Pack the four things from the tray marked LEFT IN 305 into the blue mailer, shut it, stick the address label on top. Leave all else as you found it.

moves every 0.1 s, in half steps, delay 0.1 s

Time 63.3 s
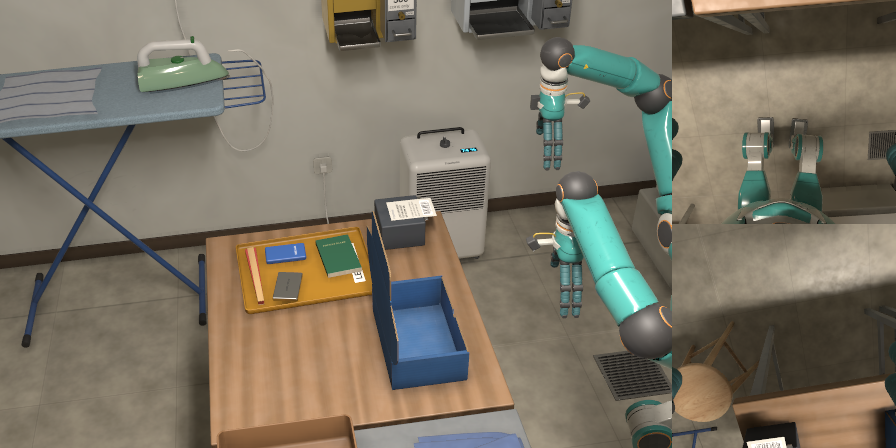C538 R607781683500600501500501400126t500425646i512574647m488574647e670759699 L598802583501600500500500600126t500575645i512426647m488426647e615765515

hold
R502494500e506490495 L500494500e494504503
R502480500e513470487 L502480500e486506505
R502464500500500502500e518448480 L504464500e485498507
R502452500e518438474 L502452500e487488511
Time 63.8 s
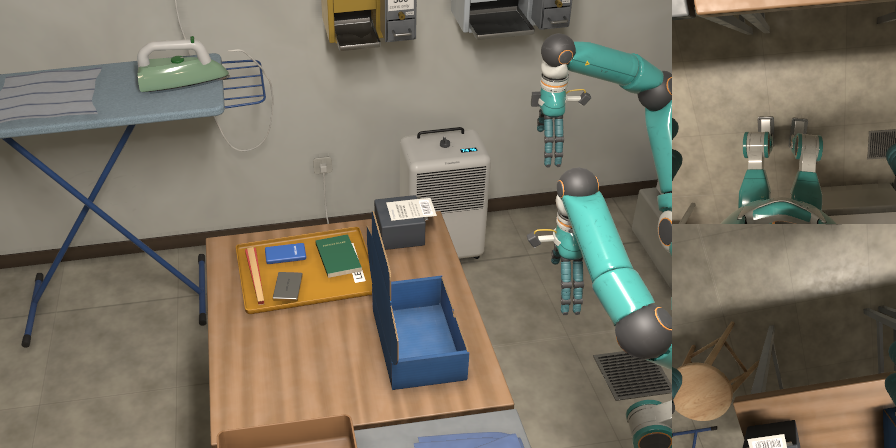C538 R607778683500600501500501400126t500425646i512574647m488574647e671757697 L598798583501600500500500600126t500575645i512426647m488426647e614766515

R502444500e511436469 L500446500e491482515
R500452500e506446477 L500454500e493480513
R498460500e503454490 L500460500e497478508
R498462500e502458496 L500462500e497476508
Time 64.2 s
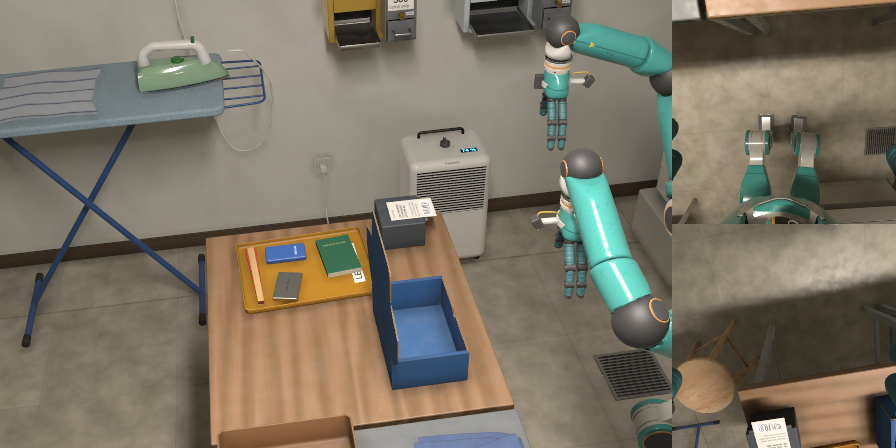C538 R608767683499600501500501400126t500425646i512574647m488574647e673744692 L598788583501600500500500600126t500575645i512426647m488426647e612763518

R498460500e500458496 L498460500e499472506
R498466500e500460500 L498466500e502468504
R498480500e500468504 L498480500e502474498
R498494500500500498500 L498496500
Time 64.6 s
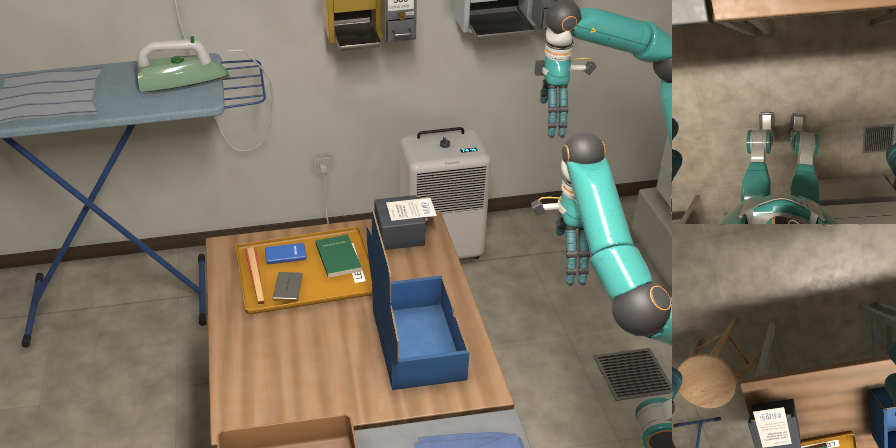C538 R607759683499600501500501400126t500425646i512574647m488574647e674734691 L598780583501600500500500600126t500575645i512426647m488426647e612756519

R498502500
hold
hold
hold
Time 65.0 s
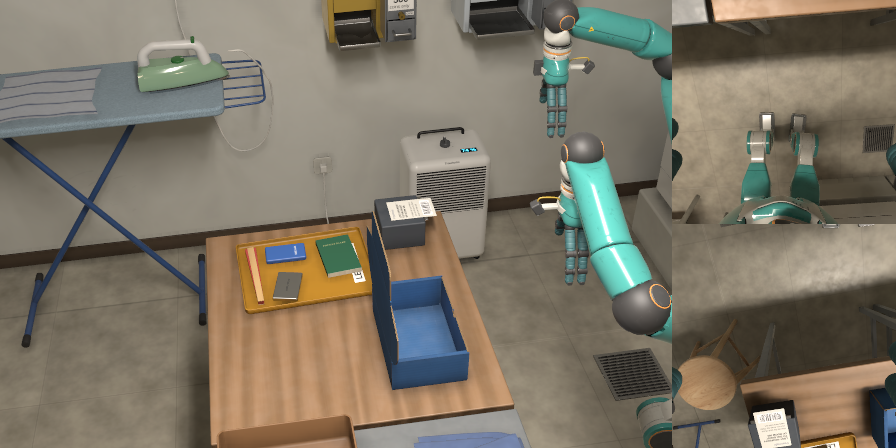C538 R607760683500600501500501400126t500425646i512574647m488574647e673733691 L598780583501600500500500600126t500575645i512426647m488426647e612755519

R500498500 L498506480502486500500t500493500i500507500m500507500e507494473
L494516454502472502500t500488500i500512500m500512500e518488440
L489526429504458504500t500489500i500511500m500511500e532484411
L488534413506448503500t500491500i500511500m500511500e534498398
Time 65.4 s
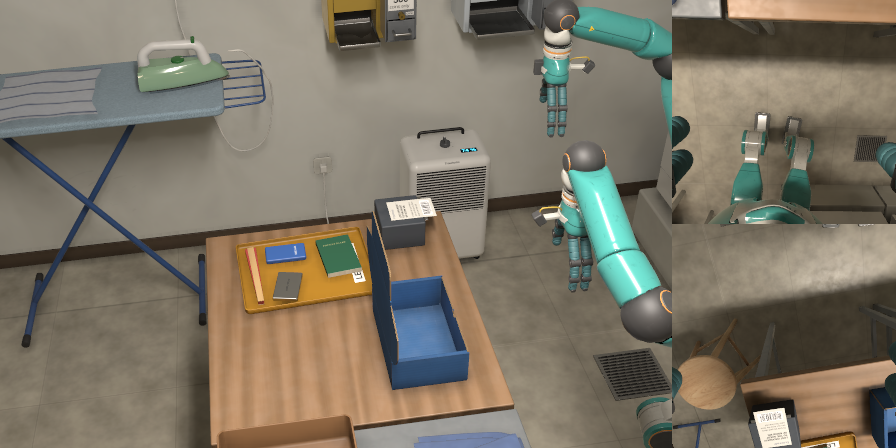C538 R607759683500600501500501400126t500425646i512574647m488574647e673733691 L597782577500600501486499599114t500566646i512435647m488435647e614754513

L487536405508440503500t500493500i500511500m500511500e536514396
L487538403508440503500t500494500i500511500m500511500e539522402
L487538403506440503500t500494500i500511500m500511500
L487538403506440501500t500494500i500511500m500511500
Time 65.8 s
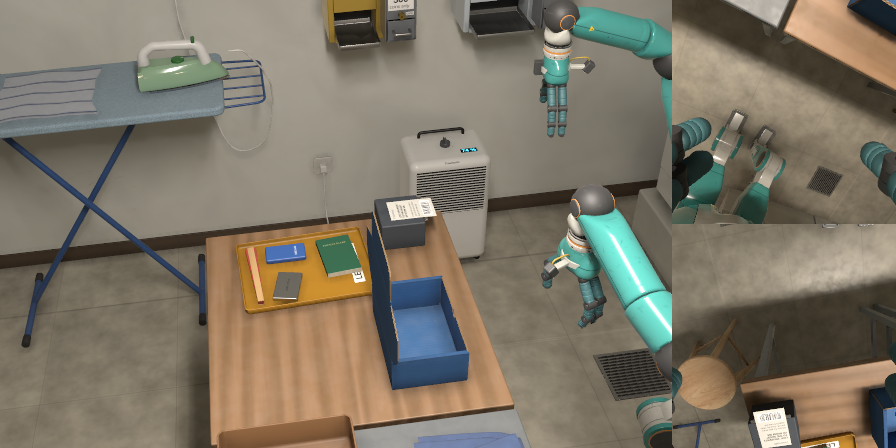C538 R607759683500600500500500400126t500425646i512574647m488574647e673733691 L594790556495600506445493583092t500557646i512448647m488448647e622756491

L487538403506440501500t500493500i500511500m500511500
L487538405506440503500t500492500i500511500m500511500
L487538405506440503500t500491500i500512500m500512500
L487538405506442503500t500491500i500512500m500512500
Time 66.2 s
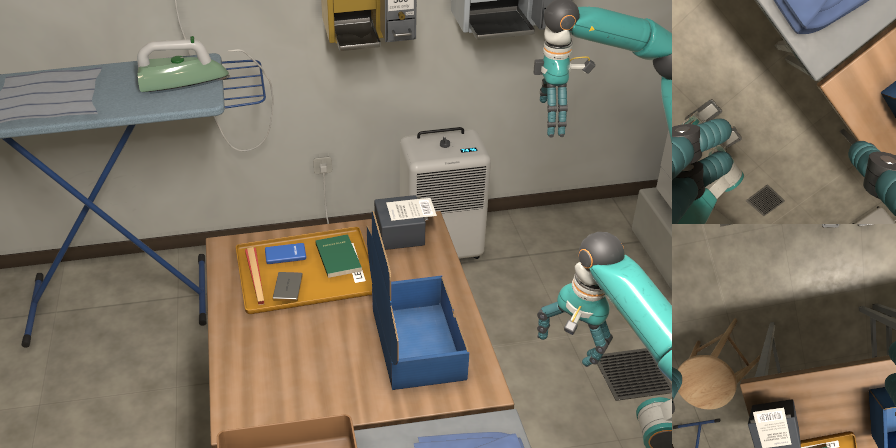C538 R607759683500600500500500400126t500425646i512574647m488574647e673733691 L591799536490599508414488550071t500549646i512461647m488461647e633762473

L487538405504442504500t500491500i500512500m500512500
L487536409504444504500t500491500i500513500m500513500
L491528429504454502500t500489500i500507500m500507500
L493520448504468502500t500488500i500506500m500506500
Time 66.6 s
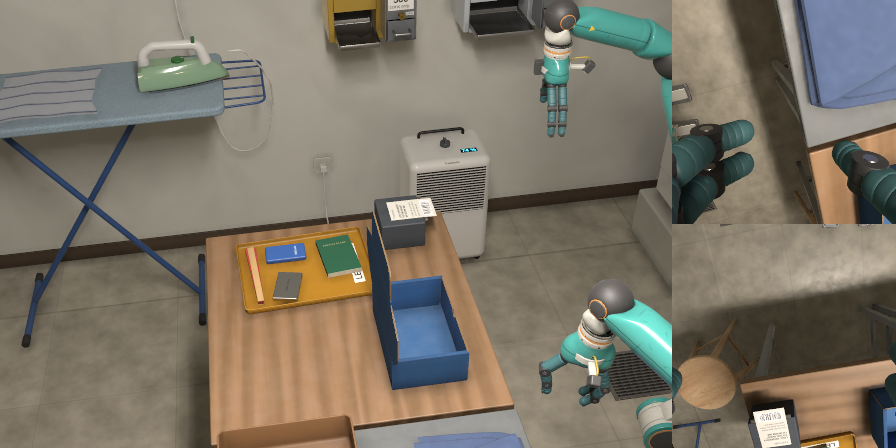C538 R607759683500600501500501400126t500425646i512574647m488574647e673733691 L588807516485599507402485510046t500538646i512475647m488475647e646767461

L495510472502484502500t500487500i500504500m500504500
Lt500494499i500502499m500502499
Lt500493498i500507498m500507498
L500500502t500496500i500501500m500501500
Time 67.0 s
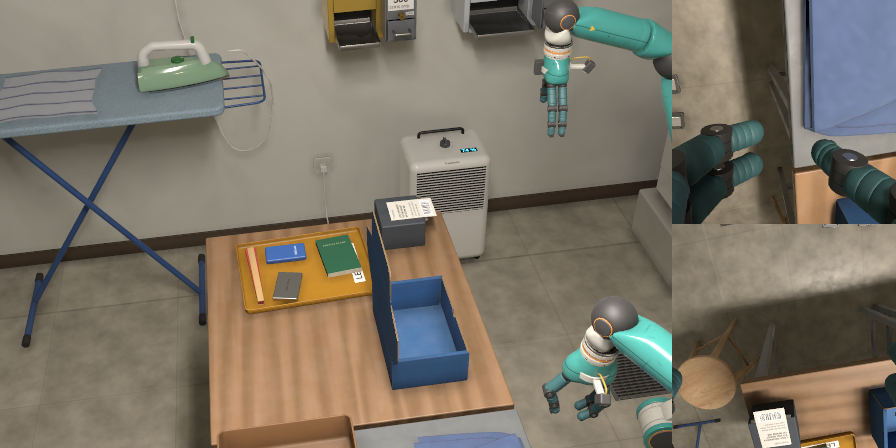C538 R607759683500600501500501400126t500425646i512574647m488574647e673733691 L588809511484598506401484499029t500526646i512479647m488479647e650769458

Lt500493498i500504499m500504499
R500500502 Lt500486495i500510497m500510497
R503502508 Lt500499500i500498500m500498500
R507504515500498502500 Lt500503502
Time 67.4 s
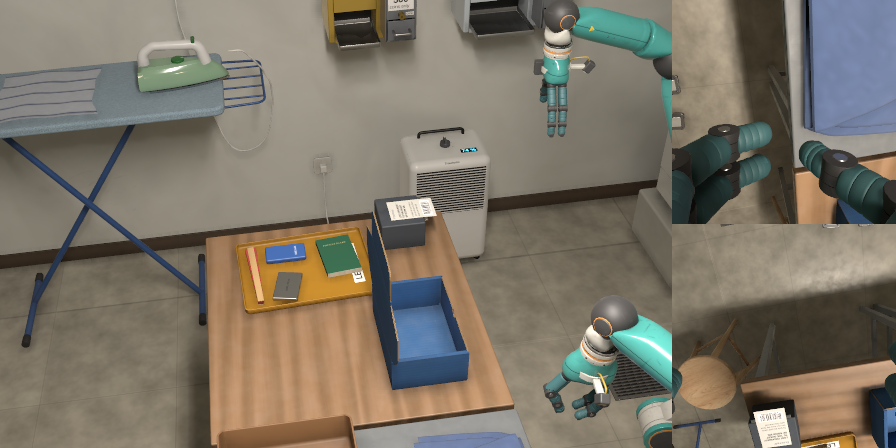C538 R607759683500600501500501400126t500425646i512574647m488574647e673733691 L588809511484598506401484500012t500515642i512486645m488486645e650769458

R512506523
R515508531500498502500e520508516 Li500497501m500497501
R516512537498496502500e524510518
R518516540498494502500e526514524
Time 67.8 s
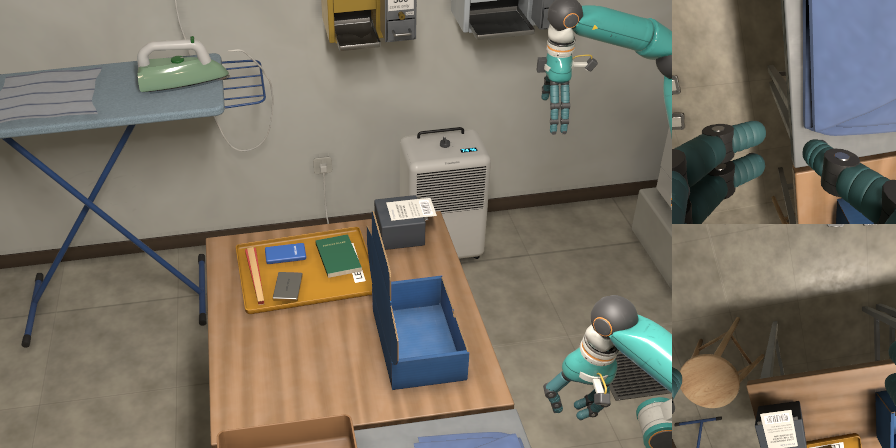C538 R609761689499600501502501400126t500425646i512574647m488574647e676734694 L588809511484598506401484500023t500521645i512480646m488480646e650769458

R520524542498492502500e527520530
R522528544498490502500e527524534
R522536544498488500500e528530536
R520542542498486500500e524534536
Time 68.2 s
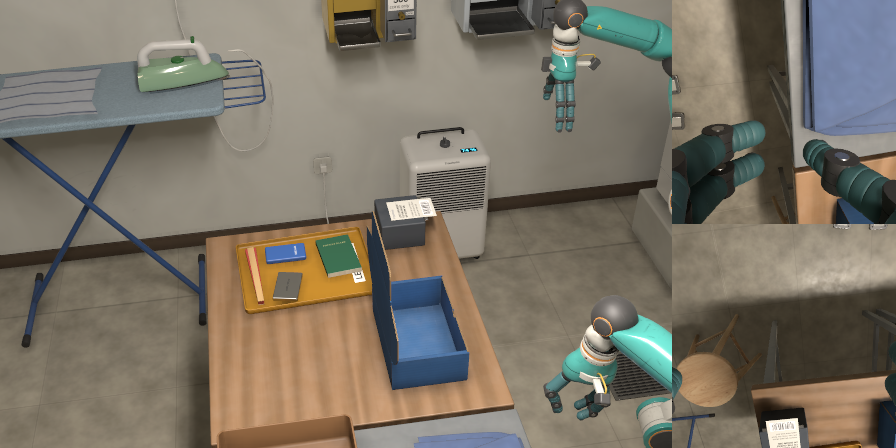C538 R614766698497600498508499400126t500425646i512574647m488574647e682739701 L588809511484598506401484500024t500521645i512480646m488480646e650769458

R516548539496484500500e522538536
R511554533496480500500e518542536
R508558525496476498500e512544537
R504562516496474498500e505546536
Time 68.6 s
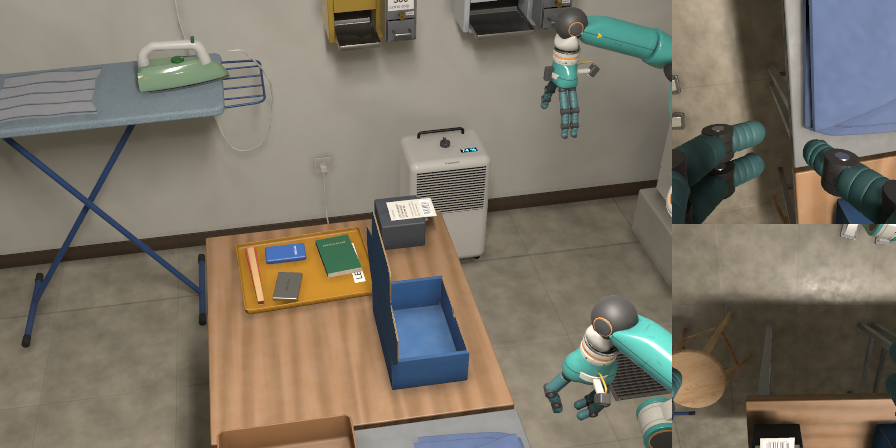C538 R617778706497600495522496403126t500425646i512574647m488574647e687747709 L588809511484598506401484500024t500521645i512480646m488480646e650769458

R499564506496470498500e499546532
R494564497498468500500e493548531
R489562489498466500500e487546527
R486558481498462500500e480544524
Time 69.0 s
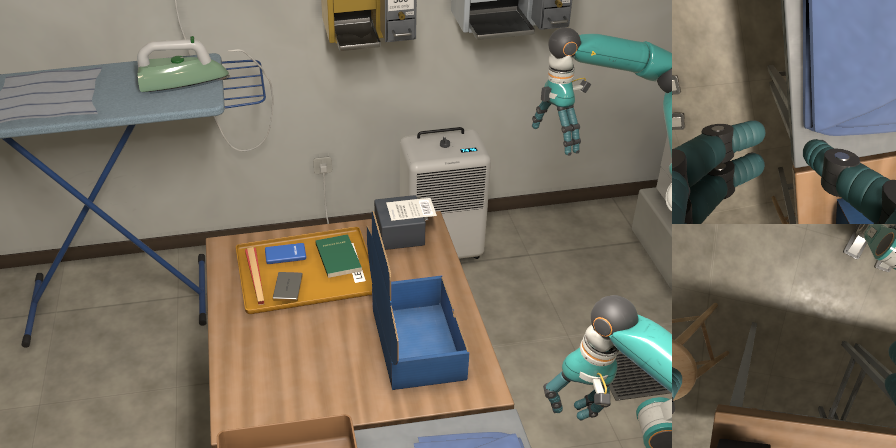C538 R616791706499600492544493410126t500425646i512574647m488574647e687757716 L588809511484598506401484500024t500521645i512480646m488480646e650769458

R484554475500460500500e476538518
R481548470502462500500e473532515
R483542465502462502500e471530513
R482536462502462502500e471524509
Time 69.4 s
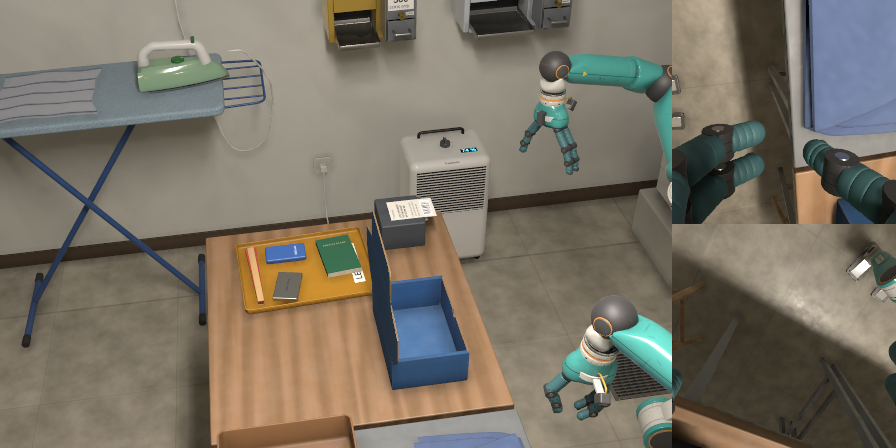C538 R612803701501600492568493427126t500425646i512574647m488574647e682765720 L588809511484598506401484500024t500521645i512480646m488480646e650769458

R482530462504464502500e468520505
R484526463504466502500e470516503
R487520467504468504500e474512502
R489516469504472504500
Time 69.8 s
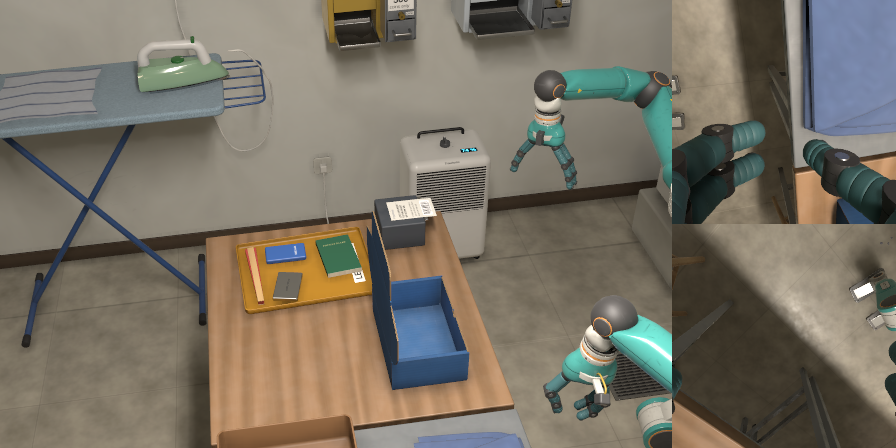C538 R609809693502600496585496448126t500425646i512574647m488574647e675770722 L588809511484598506401484500024t500521645i512480646m488480646e650769458

R489512473504476502500
R492512479504480502500
R494508482502484502500
R497504486502488502500
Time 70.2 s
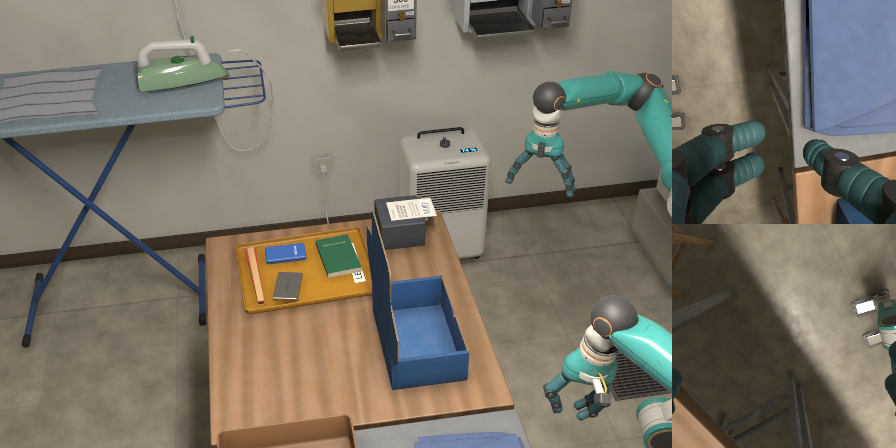C538 R607812687500600499593499463126t500425646i512574647m488574647e671771722 L587809511484598506401484500024t500521645i512480646m488480646e650769458

hold
R500500498500498500500
hold
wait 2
B501498501
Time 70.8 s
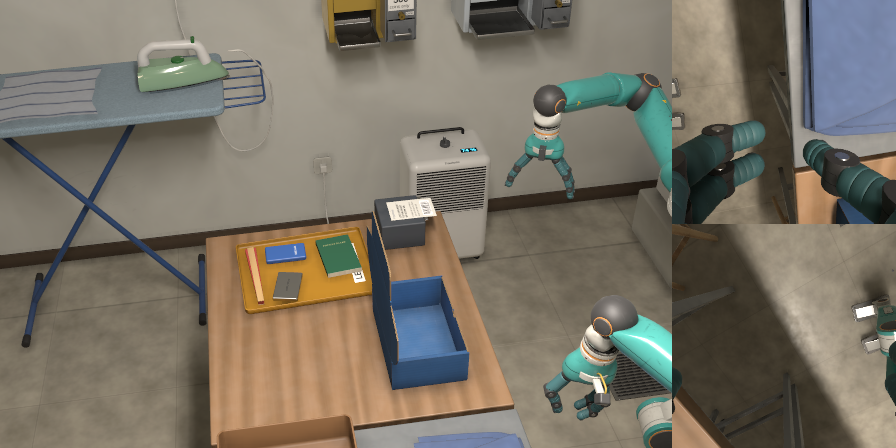C538 R606812686500600500594500467126t500425646i512574647m488574647e670771721 L588809511484598506401484500024t500521645i512480646m488480646e650769458

B503496504
B506492507
B509488511
B511485514
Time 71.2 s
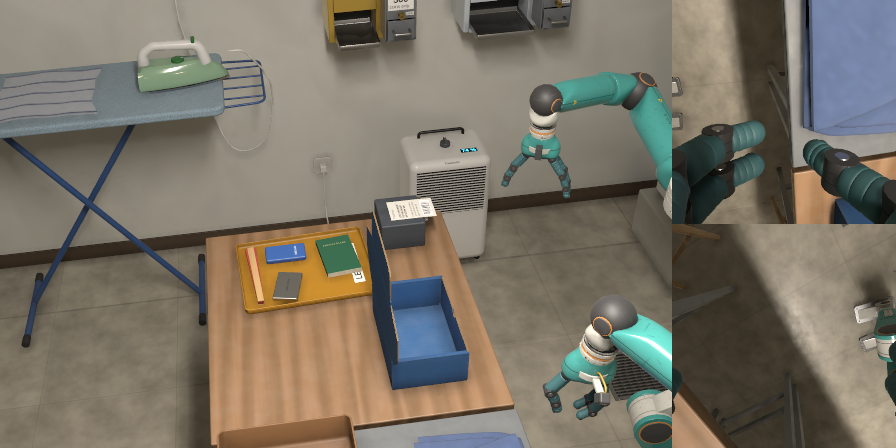C538 R603812687500600500595500468126t500425646i512574647m488574647e667771723 L587809512484598506401484498024t500521645i512480646m488480646e650769459

B513482516
B515479519
B517476522
B520474524
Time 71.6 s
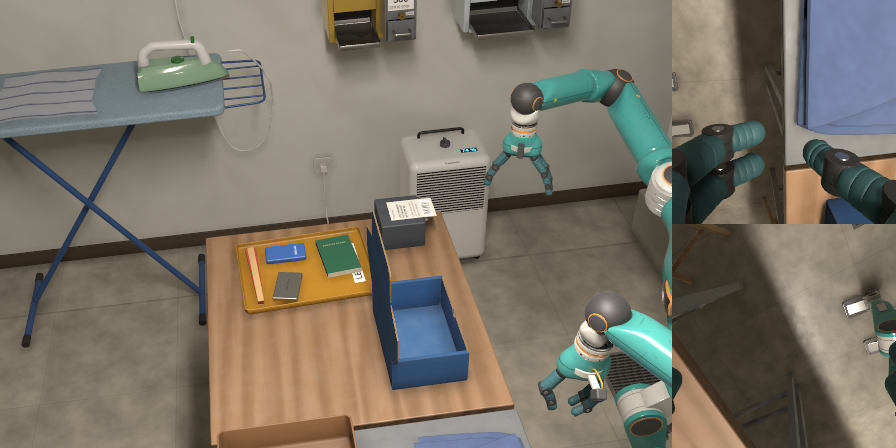C538 R592812689500600500596500474126t500425646i512574647m488574647e655771728 L585809514483598505402484493024t500521645i512480646m488480646e651769464

B522471526
B523469528
B524467531
B526465532
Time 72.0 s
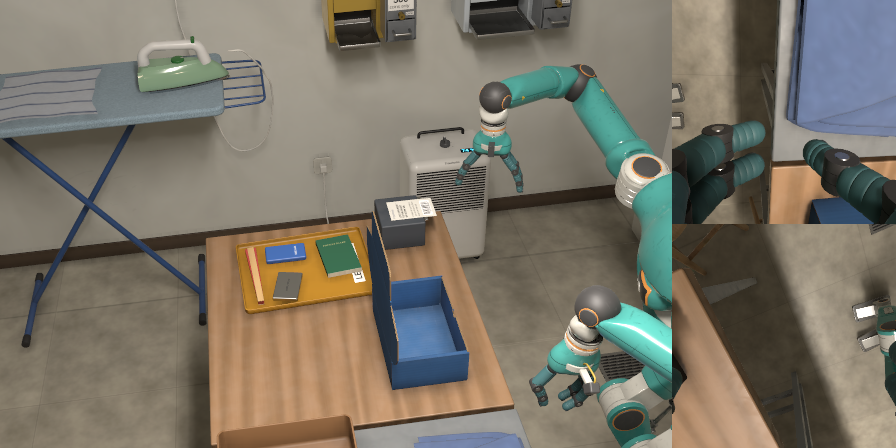C538 R574812692500600500598500481126t500425646i512574647m488574647e635771736 L582809517483598504402484485024t500521645i512480646m488480646e651769472

B527464533
B528463534
B528463535
B529462535
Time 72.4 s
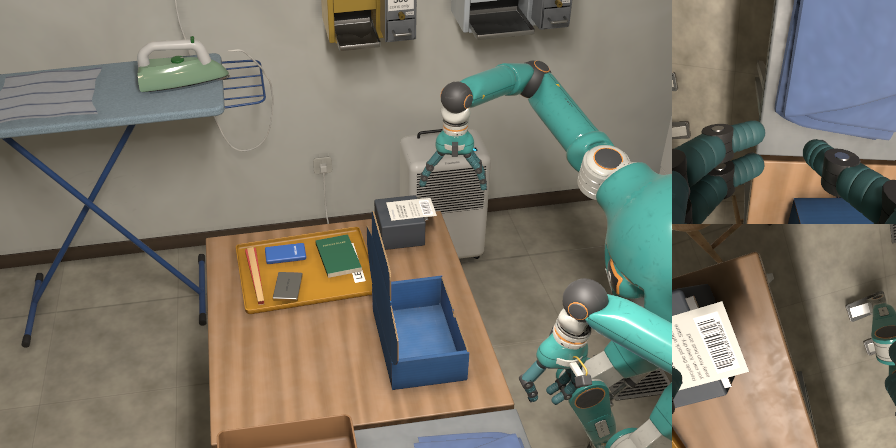C538 R552812694500600500600500492126t500425646i512574647m488574647e608771743 L577809520483598502405484475024t500521645i512480646m488480646e651769483

B529462535
B529462535
B529462535
B528463534
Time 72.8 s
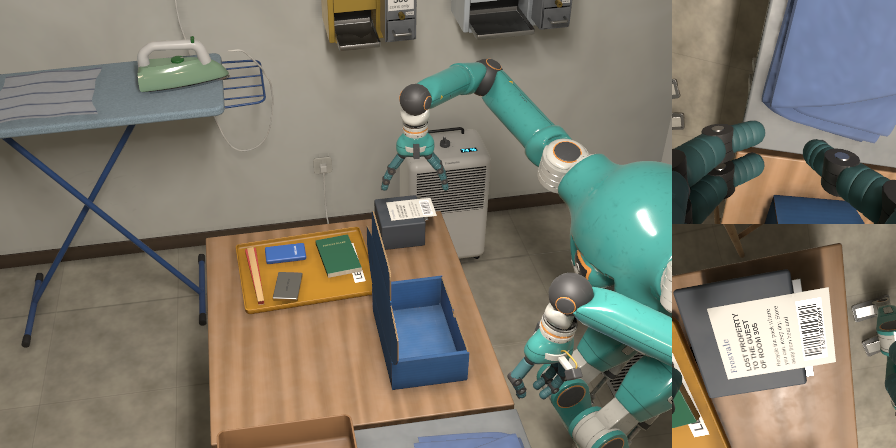C538 R529812693500600500600500502126t500425646i512574647m488574647e579771748 L572809523483598500408484465024t500521645i512480646m488480646e649769493

B527464533
B526465532
B524467530
B523469528
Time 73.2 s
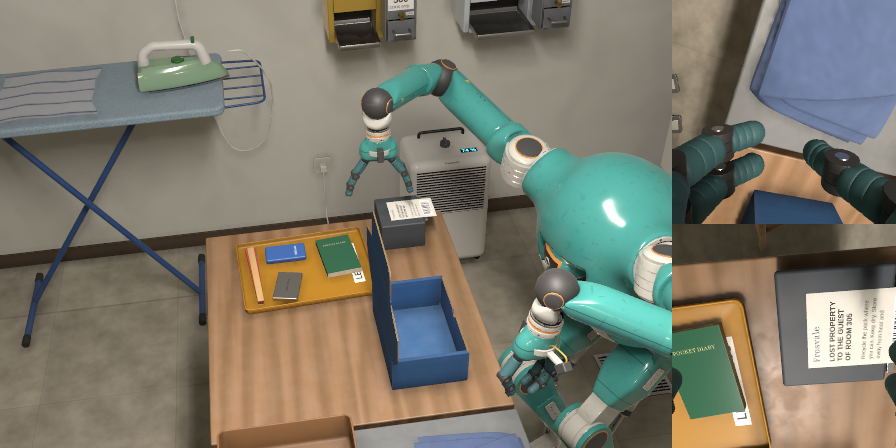C538 R507812690500600500599500512126t500425646i512574647m488574647e551771750 L567809525483598498412484456024t500521645i512480646m488480646e647769504

B521471527
B520474525
B518477522
B515479519
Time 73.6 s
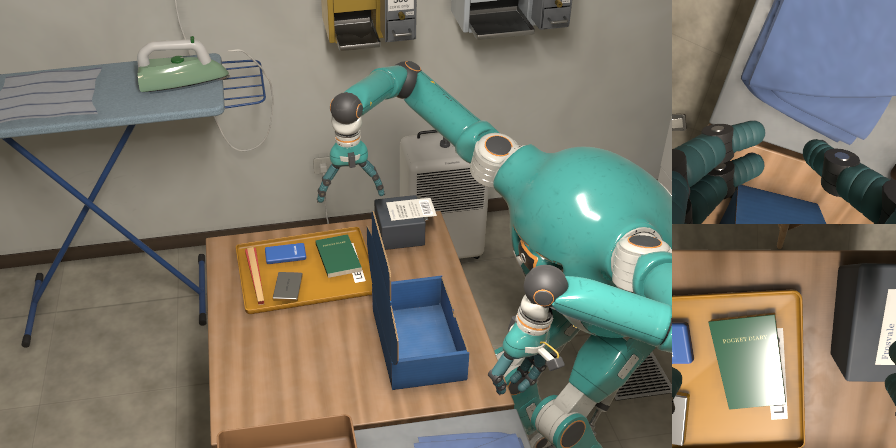C538 R490812686500600500598500520126t500425646i512574647m488574647e529771749 L563809526483598497415484449024t500521645i512480646m488480646e644769511

B513482516
B511485513
B508488510
B505492507
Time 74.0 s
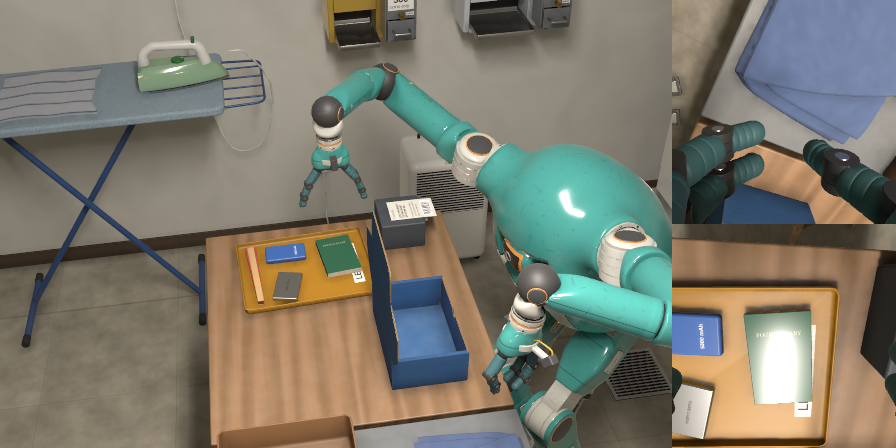C538 R480812683500600500597500524126t500425646i512574647m488574647e515771748 L560809527483598496418484446024t500521645i512480646m488480646e642769516

B503496504
hold
hold
hold
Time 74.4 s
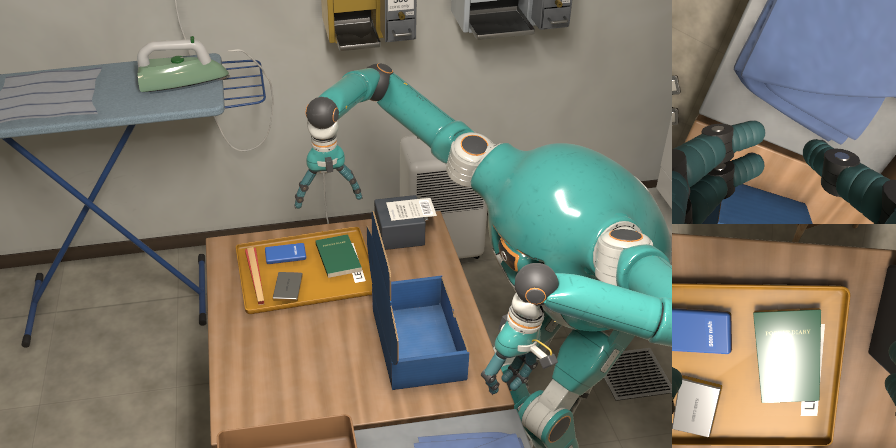C538 R478812682500600500597500525126t500425646i512574647m488574647e511771747 L560809527483598496418484445024t500521645i512480646m488480646e641769518

hold
hold
hold
R497520494500498500500t500506500i500494500m500494500
R493540489t500512500i500488500m500488500
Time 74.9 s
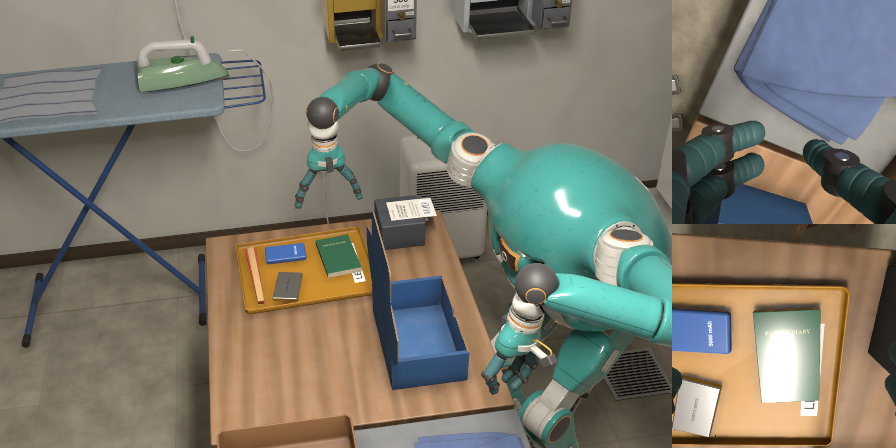C538 R478812682500600500597500525126t500425646i512574647m488574647e511771747 L560809527483598496418484445024t500521645i512480646m488480646e641769518

R491548489500496500500t500511500i500489500m500489500
R491544489t500509499i500490499m500490499
R495526492t500506500i500496500m500496500
R500508498t500503500i500501500m500501500
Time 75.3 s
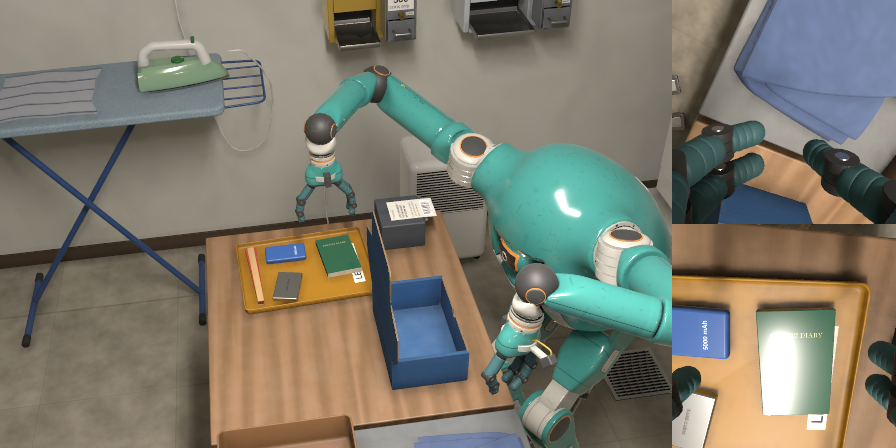C538 R477822680500600500596500527104t500439646i512559647m488559647e510772746 L560809527483598496418484445024t500521645i512480646m488480646e641769518

Rt500502502i500495501m500495501
R500500500t500498500i500498500m500498500
Rt500502500i500497500m500497500
R502506496t500511500i500493500m500493500
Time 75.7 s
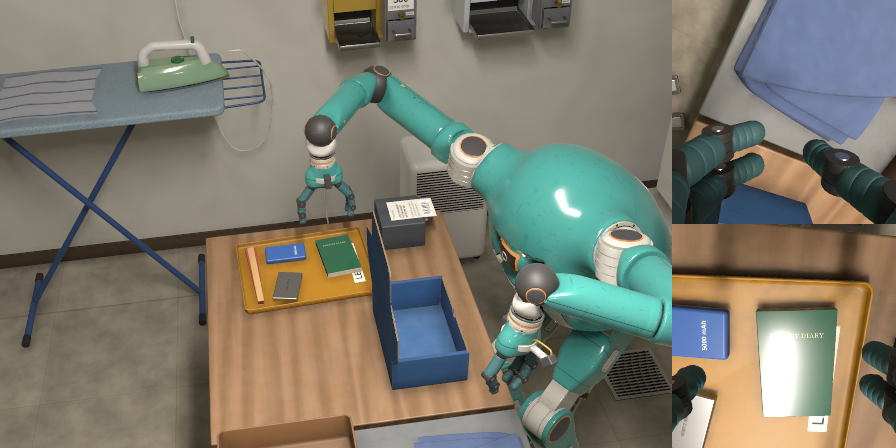C538 R477822680500600500596500527100t500440647i512557647m488557647e510772746 L560809527483598496418484445024t500521645i512480646m488480646e641769518

R510524483t500502500i500499500m500499500
R521546468502504500500t500508500i500494500m500494500
R524564460t500496499i500504500m500504500
R524570461500504500500t500496499i500503499m500503499
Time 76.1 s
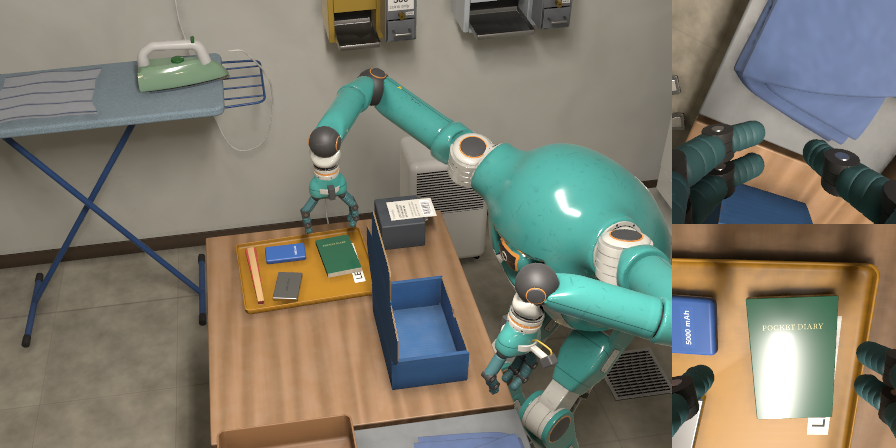C538 R479829675500600501597500526089t500447647i512553647m488553647e508773745 L560809527483598496418484445024t500521645i512480646m488480646e641769518

R516562476
R507552489
R504546496i500501500m500501500
R502538500
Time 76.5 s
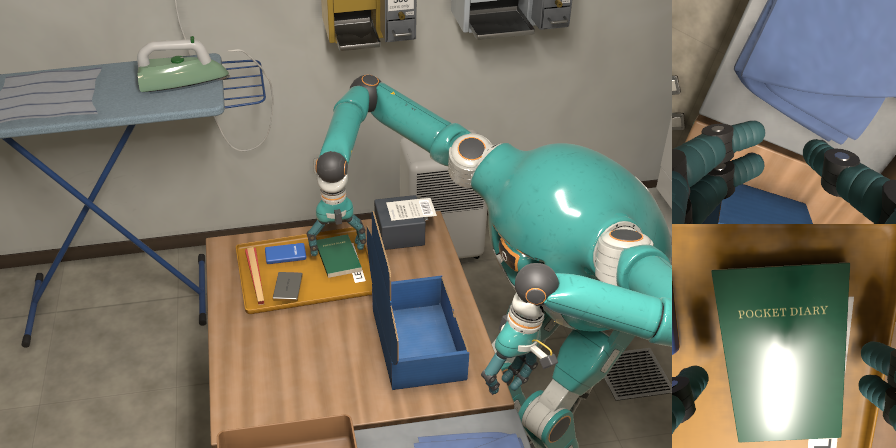C538 R482842670500600500597500525097t500442646i512556646m488556646e504776741 L560809527483598496418484445024t500521645i512480646m488480646e641769518

R500522500
hold
hold
Rt500506500i500495500m500495500
hold
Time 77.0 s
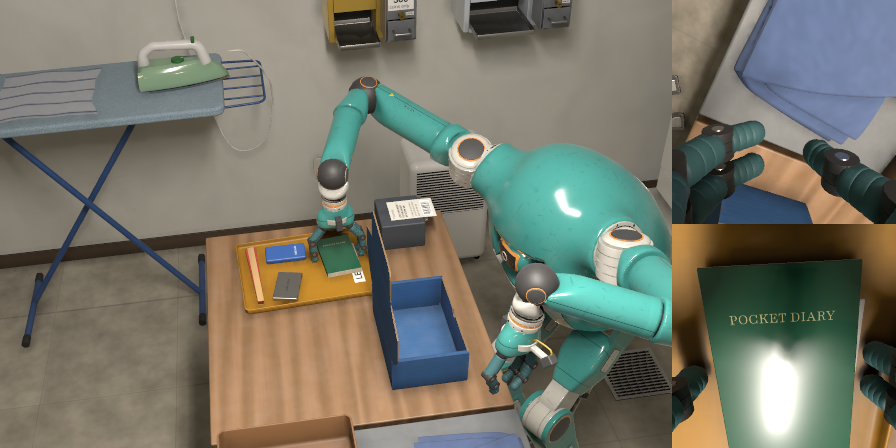C538 R482845670500600500597500525098t500442646i512557646m488557647e504777741 L560809527483598496418484445024t500521645i512480646m488480646e641769518

Ri500495500m500495500
Ri500494500m500494500
Ri500494500m500494500
Ri500494500m500494500
Rt500503500i500494500m500494500
Rt500504500i500494500m500494500
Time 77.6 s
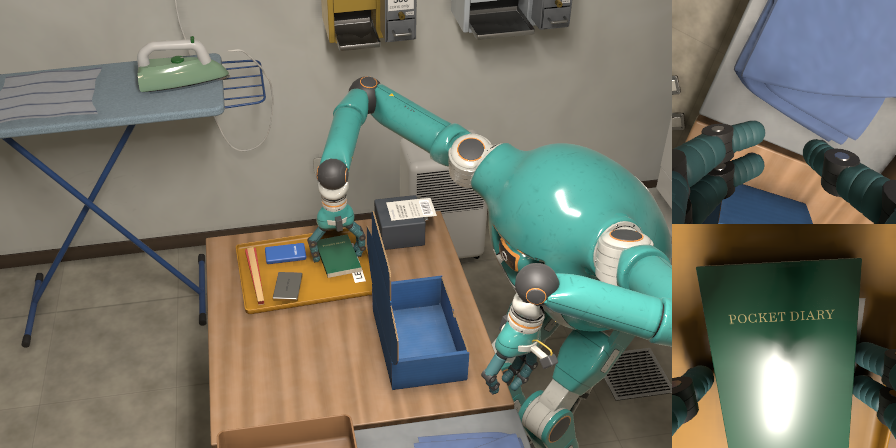C538 R482845670500600500597500525087t500446645i512550646m488550646e504777741 L560809527483598496418484445024t500521645i512480646m488480646e641769518

Rt500505500i500494500m500494500
Rt500500501i500494501m500494501
Rt500504501i500496501m500496501
Rt500512500i500491500m500491500
Rt500520499i500487499m500487499
Rt500520499i500485499m500485499
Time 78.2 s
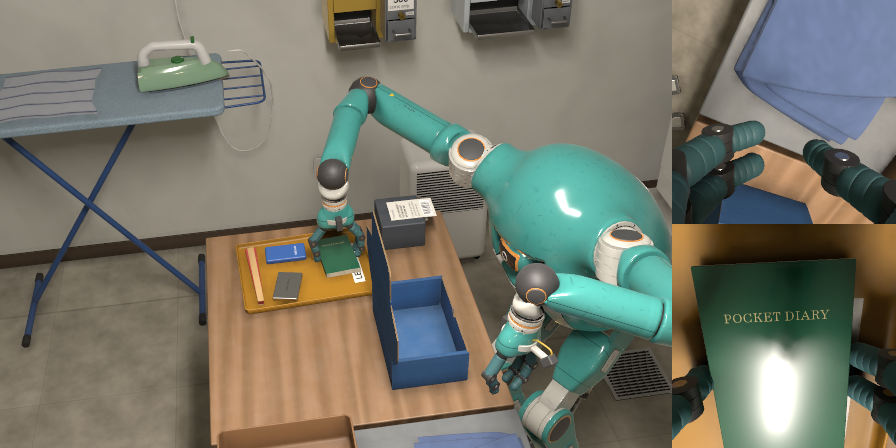C538 R482845670500600500597500525080t500449646i512546646m488546646e504777741 L560809527483598496418484445024t500521645i512480646m488480646e641769518

Rt500521499i500483499m500483499
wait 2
R502476500
R510446495
R538430478502502496500
R571428461505502489500
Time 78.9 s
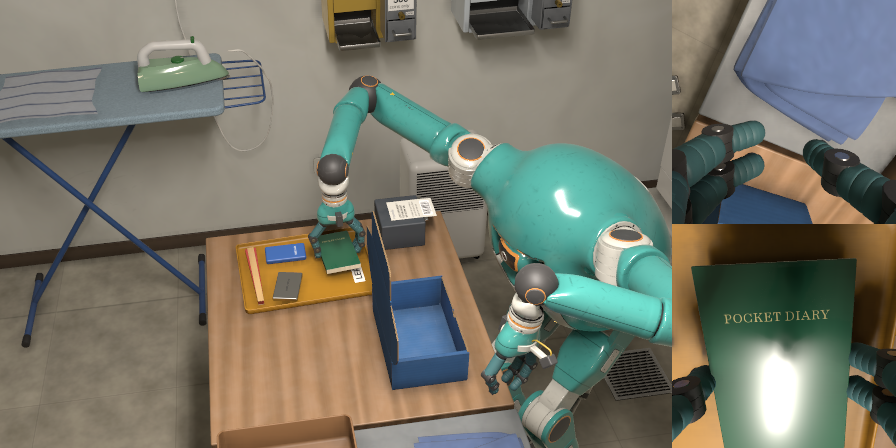C538 R483840670500600500597500525079t500449646i512546646m488546646e504776741 L560809527483598496418484445024t500521645i512480646m488480646e641769518

R590432451507502487500e470490455
R598436448509504489500
R602436448511504493500
R601438446510502497500
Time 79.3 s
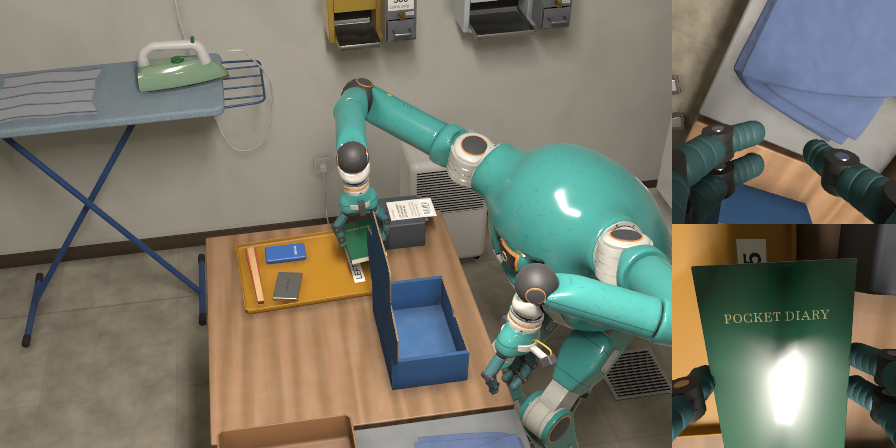C538 R501826660507600505597492522079t500449646i512546646m488546646e498774732 L560809527483598496418484445024t500521645i512480646m488480646e641769518

R598442436507502505500
R591450425505502512500e469460368
R571468407501502512500e482460357
R548486389497504512500
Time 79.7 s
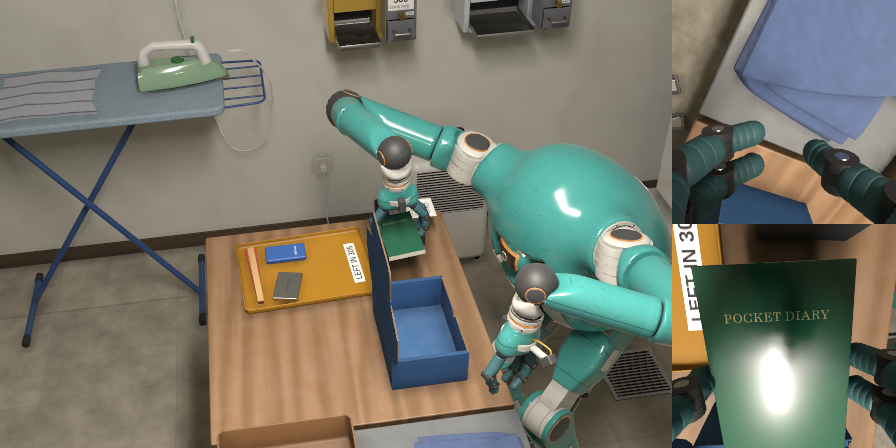C538 R522813647503599510598495520079t500449646i512546646m488546646e490768708 L560809527483598496418484445024t500521645i512480646m488480646e641769518

R521506379489504515500
R502520377481504516500
R490528378483504512500
R487528385489504507500
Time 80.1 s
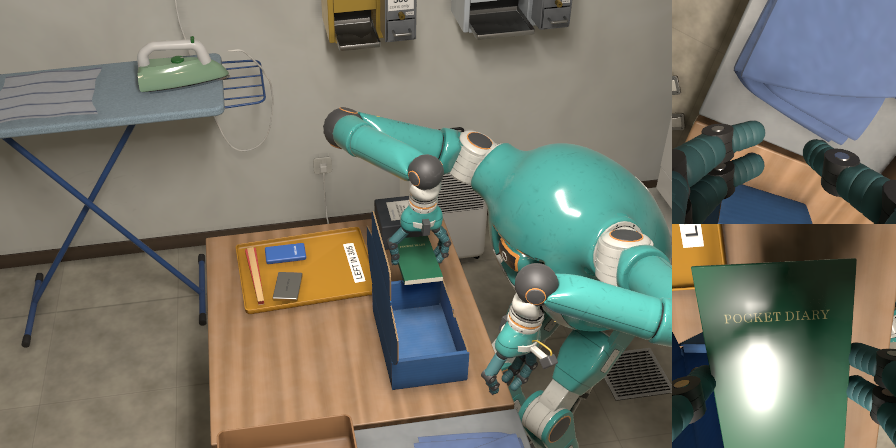C538 R528813622492600504598508517079t500449646i512546646m488546646e489765680 L560809527483598496418484445024t500521645i512480646m488480646e641769518

R489524405492502505500
R491518429
R492510463496500502500
hold
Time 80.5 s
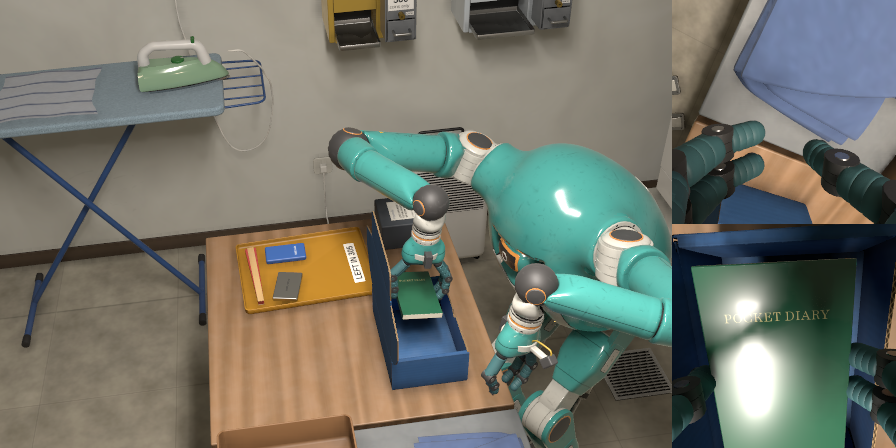C538 R526818601488599499598512515079t500449646i512546646m488546646e492768664 L560809527483598496418484445024t500521645i512480646m488480646e641769518

hold
hold
R500524500
R500550500e496516498
